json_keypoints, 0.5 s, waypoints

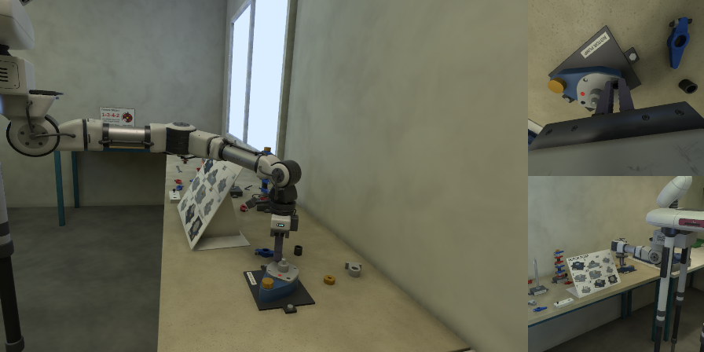R 777 -346 68, 0 0 -100, 57 82 0, 11. Base. Camera 329 -983 456, 51 83 -22, 86 -50 7
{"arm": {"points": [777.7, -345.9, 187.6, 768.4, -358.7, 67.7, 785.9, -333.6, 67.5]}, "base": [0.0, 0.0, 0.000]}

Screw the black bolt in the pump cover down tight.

{"arm": {"points": [778.6, -344.8, 186.6, 770.6, -366.8, 66.7, 785.8, -323.7, 66.5]}, "base": [0.1, 0.0, 0.000]}
